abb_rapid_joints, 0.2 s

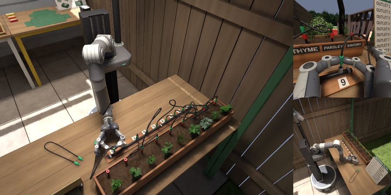R joints 30 64 5 115 17 -98 117, 703 -245 900, 96 -25 -11, -25 -97 -1, 5, tips 0 -16 159, 30 95 176, 0 11 161, -30 95 176. Torso joints 799. Base. Camera 1258 -405 1873, -59 39 -70, 52 85 4
MoveAbsJ [29.6,63.8,4.5,114.6,16.9,-97.5,116.6], vmax, fine, tool0;
g_MoveTo 4.5;
Set_thumb [0.0,-16.4,158.9];
Set_index [30.3,94.7,176.3];
Set_middle [0.0,11.4,160.7];
Set_ring [-30.3,94.7,176.1];
Set_torso [799.4];
Set_base [0.0,0.0,0.0];

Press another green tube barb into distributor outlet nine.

MoveAbsJ [29.9,65.5,4.8,113.2,17.4,-99.1,116.3], vmax, fine, tool0;
g_MoveTo 0.0;
Set_thumb [0.0,1.5,146.8];
Set_index [30.3,94.4,176.4];
Set_middle [0.0,-15.5,141.6];
Set_ring [-30.3,94.5,176.2];
Set_base [0.1,0.0,0.0];
